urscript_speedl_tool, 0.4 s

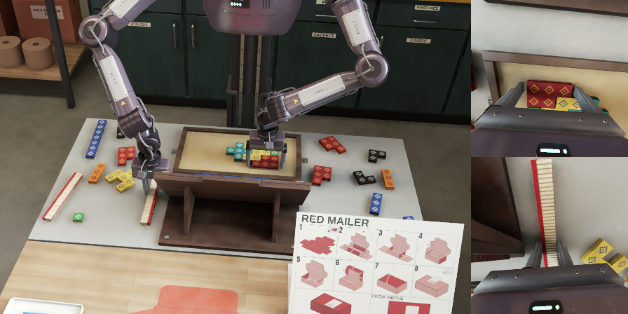R -234 1201 1231, 0 100 0, -100 0 6, 29. L 128 1186 1359, 0 100 0, -100 0 8, 102. Base. Camera 1204, 2 65 76, 100 -2 0

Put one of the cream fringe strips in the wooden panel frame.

speedl(in_tool([-0.001, 0.050, 0.000, 0.00, 0.00, 0.00]), a=5) # right
rq_move(202) # right
speedl(in_tool([0.002, -0.019, -0.068, 0.00, 0.00, -0.15]), a=5) # left
rq_move(19) # left
set_base([0.000, 0.000, 0.000])
